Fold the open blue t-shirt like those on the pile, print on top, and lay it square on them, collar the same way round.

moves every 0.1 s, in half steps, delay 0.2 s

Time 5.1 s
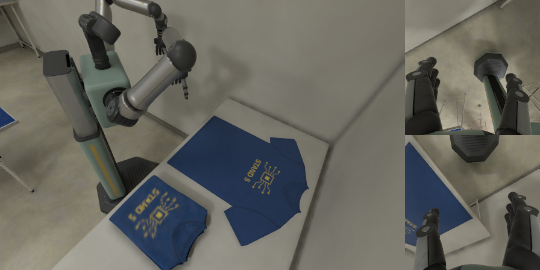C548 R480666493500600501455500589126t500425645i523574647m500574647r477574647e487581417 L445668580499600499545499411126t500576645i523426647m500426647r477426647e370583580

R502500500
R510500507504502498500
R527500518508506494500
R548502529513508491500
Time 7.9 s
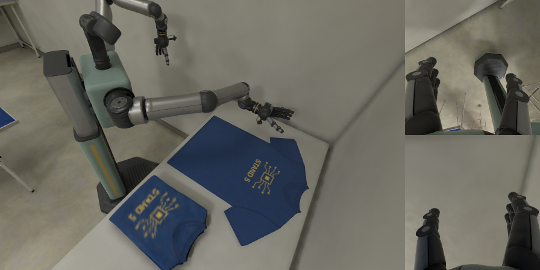C548 R618671442584504446555500584126t500425645i523574647m500574647r477574647e512636428 L445668580499600499545500411126t500576645i523426647m500426647r477426647e370583580

hold
hold
hold
hold
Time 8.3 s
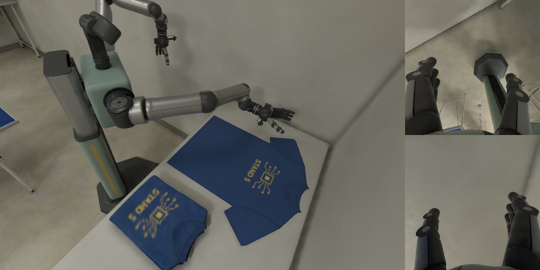C548 R618671441584503445555500584126t500425645i523574647m500574647r477574647e512636428 L445668580499600499545500411126t500576645i523426647m500426647r477426647e370583580

hold
R494498496
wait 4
R498498500
R498496502502500500500
R498496506504500500500
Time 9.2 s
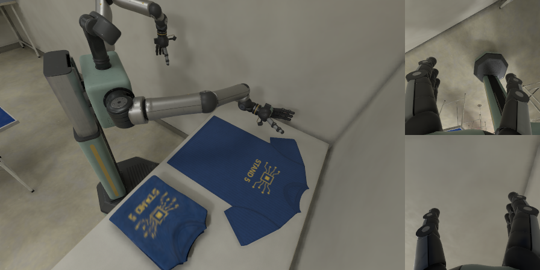C548 R618671441584503445555500584126t500425645i523574647m500574647r477574647e512636428 L445668580499600499545500411126t500576645i523426647m500426647r477426647e370583580

R499494510506498498500e500504500
R501494514508498498500e500506500
R501494516510498501500e500504502
R501490520512498501500e500502504
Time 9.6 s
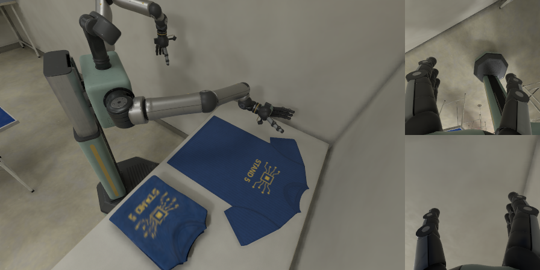C548 R618670443584504446554497584126t500425645i523574647m500574647r477574647e512636428 L445668580499600499545500411126t500576645i523426647m500426647r477426647e370583580

R501488522514498501500e500500506
R501486524516498501500e500500506
R502484528518498499500e498504504
R502482526520498499500e500502504
